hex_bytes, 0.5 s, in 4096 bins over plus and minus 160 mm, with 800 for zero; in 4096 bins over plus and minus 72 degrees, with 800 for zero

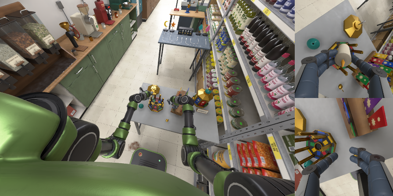R 230 818 450, -2 98 19, 77 13 -62, 27, tips 0 -23 145, 12 21 147, -12 21 147. L 11 793 535, 20 85 48, 82 -42 40, 28, tips 0 23 144, 12 -23 145, -12 -23 145. Base. Camera 1006, 0 84 54, 100 0 0

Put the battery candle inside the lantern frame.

8007FA802800800800C8680080080080080080080080080072C9C68C694370A7E6E558008008008008008008008008007FF7FC800
